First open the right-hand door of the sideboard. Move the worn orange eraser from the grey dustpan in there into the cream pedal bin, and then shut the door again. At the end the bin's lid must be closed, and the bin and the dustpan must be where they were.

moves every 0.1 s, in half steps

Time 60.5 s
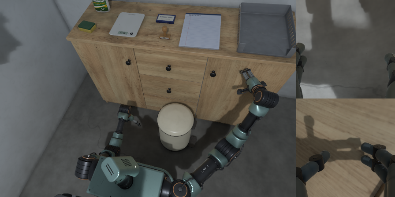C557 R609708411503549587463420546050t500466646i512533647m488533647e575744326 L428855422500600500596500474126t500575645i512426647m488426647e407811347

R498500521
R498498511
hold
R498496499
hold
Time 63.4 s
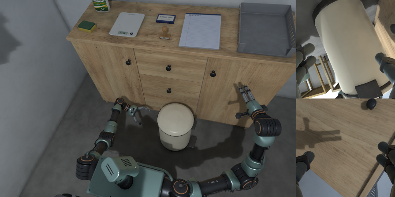C557 R599706377504549587463420547105t500438646i512560647m488560647e589750295 L463834423584542466551457574100t500559646i512442647m488442647e400796366

L577434458471486478500
L577436458471486478500
L569442463473488479500
L556450468478490483500
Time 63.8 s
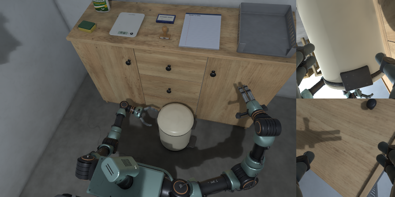C557 R599706377504549587463420547105t500438646i512560647m488560647e589750295 L478821415592524468539467586100t500559645i512442647m488442647e405804358

L540462477485492487500
L521480487493496493500
hold
hold
hold
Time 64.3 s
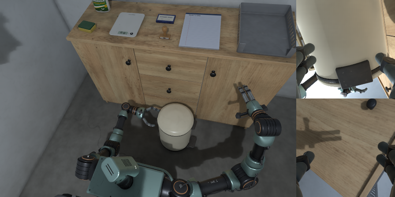C557 R599706377504549587463420547105t500438646i512560647m488560647e589750295 L482817413593518469535469589100t500559645i512442647m488442647e407806354

hold
hold
hold
R497496498
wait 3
L511496495
L523496491t500499500i500501500m500501500
L538498487
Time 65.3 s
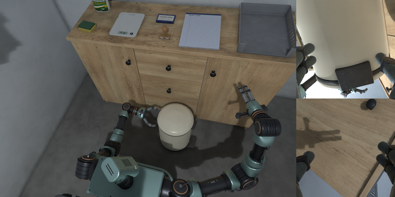C557 R599706377504549587463420547105t500438646i512560647m488560647e589750295 L484817412593518469535469588099t500559645i512442647m488442647e409806354

L550498488t500496500i500504500m500504500
L558498489t500496500i500502500m500502500
L564498491t500493501i500504501m500504501
L570498490
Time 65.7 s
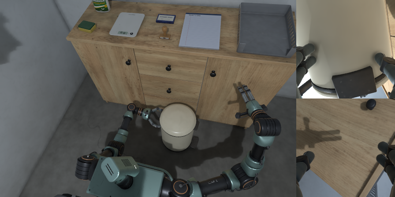C557 R599706377503549587463420546105t500438646i512560647m488560647e589750295 L495817410593518469535469588098t500557645i512442646m488442646e416805353

R498498499 L572498491i500505501m500505501
L569498491t500494501
L569498491
L566498492500500500500
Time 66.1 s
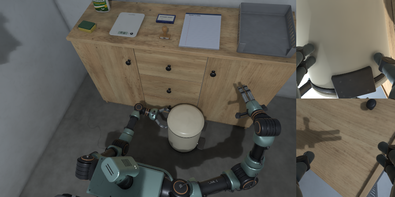C557 R599706377504549587463420547105t500438646i512560647m488560647e589750295 L508817409593518469536470588097t500556646i512442646m488442646e424802354

L564498491
L562498491
L562498491501500498500
L563498492
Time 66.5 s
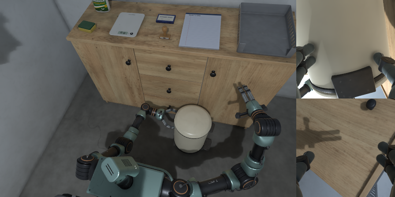C557 R599706377504549587463420547105t500438646i512560647m488560647e589750295 L520817407593518467537470588096t500555646i512442646m488441646e431796356

L563498492
L561498493500500500500
R501498498 L558498494
L548496494
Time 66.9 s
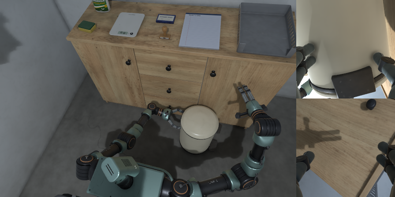C557 R599706377504549587463420546105t500438646i512560647m488560647e589750295 L531817406592518466538470587096t500555646i512442646m488442646e436787361

L535496495501498498500
L521498497t500495500i500505501m500506501
Lt500495500i500506501m500506501
L504496498t500494500i500506501m500507501
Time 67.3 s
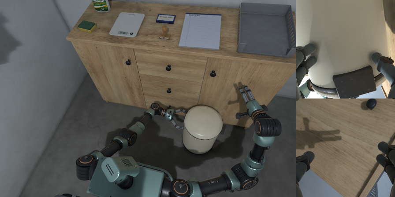C557 R599706377504549587463420547105t500438646i512560647m488560647e589750295 L535817406592518466538470587091t500552646i512443647m488443647e439782363

Lt500494500i500507501m500508501
Lt500496500i500506501m500506501
L506496499t500499500i500504500m500504500
L513496499501500503500
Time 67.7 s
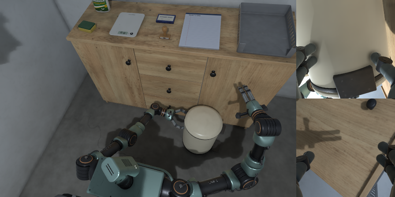C557 R599706377504549587463420546105t500438646i512560647m488560647e589750295 L535817406592518466538470587089t500551646i512444647m488444647e439782363

L522496500503500507500
L524494500504498508500m500504501
L523494499504498508500e514464507
Lt500496500i500505501m500506501e509476504
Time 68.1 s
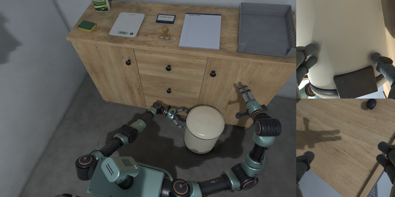C557 R599706377504549587463420547105t500438646i512560647m488560647e589750295 L539817406591524466540470587089t500551646i512445647m488444646e441774366

L506496499501498503500
Lt500497500
hold
hold
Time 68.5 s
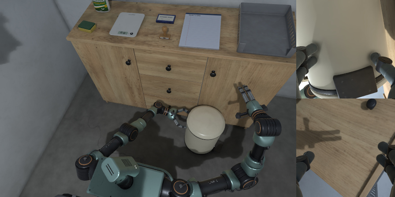C557 R599706377504549587463420546105t500438646i512560647m488560647e589750295 L539817406591525467540470587088t500550646i512446647m488444646e442772367

L497496498501498496500t500499500i500502500m500505501e499516494
L491498499498498492500t500505500i500498500m500501501e492530487
L482498498497498491500t500509500i500496500m500498500
L472498498495500489500
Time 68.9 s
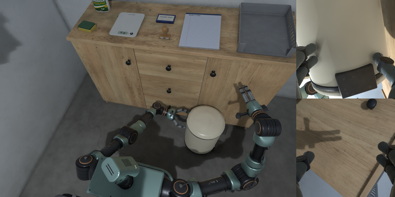C557 R600706377504549587463420547105t500438646i512560647m488560647e589750295 L537817406592520467538470587094t500556646i512444647m488444647e440778365

L454496500t500508500i500494500m500494500
L433494505t500503500i500498500m500498500
L411496507t500506500i500494500m500494500
L398492508t500502500i500498500m500498500
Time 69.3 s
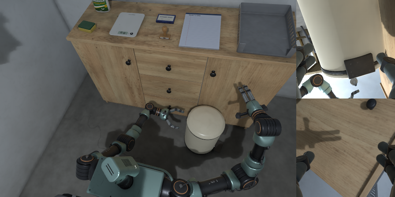C557 R599706377503549587463420546105t500438646i512560647m488560647e589750295 L523817407592518467538470588106t500562646i512439647m488439647e434792358

L391492510t500505500i500495500m500495500
L396492511
L411494509
L432494507
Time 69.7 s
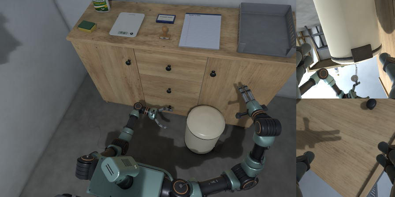C557 R599706377503549587463420546105t500438646i512560647m488560647e589750295 L503816409592518467538470588113t500566646i512436647m488436647e422801355

L462494503
hold
hold
hold
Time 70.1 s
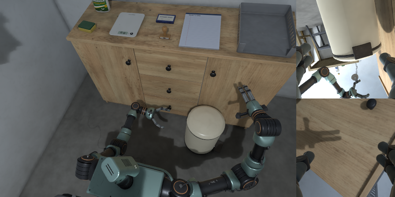C557 R599706377504549587463420547105t500438646i512560647m488560647e589750295 L500816410592518466538470588113t500566646i512436647m488435647e419803354

hold
hold
hold
hold
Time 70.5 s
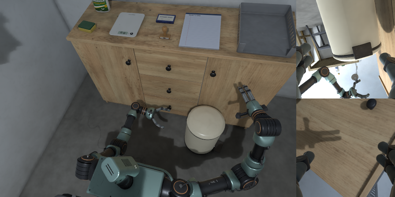C557 R599706377504549587463420547105t500438646i512560647m488560647e589750295 L500815410592518466538470588113t500566646i512436647m488435647e419802355

hold
hold
hold
hold
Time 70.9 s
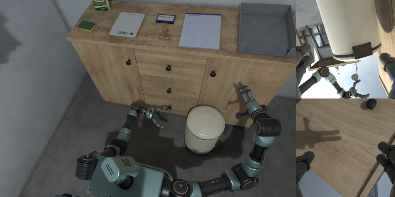C557 R599706377504549587463420547105t500438646i512560647m488560647e589750295 L500815410592518466538470588113t500566646i512436647m488435647e419802355

done
